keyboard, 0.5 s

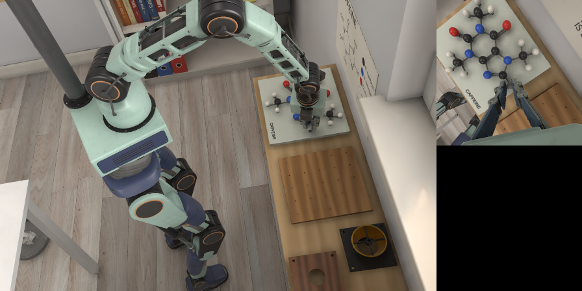R 94 1204 888, 5 98 20, 97 0 -26, 16. Base. Camera 1260, -13 81 57, 99 16 0

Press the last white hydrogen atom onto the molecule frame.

> a2 f19 x16
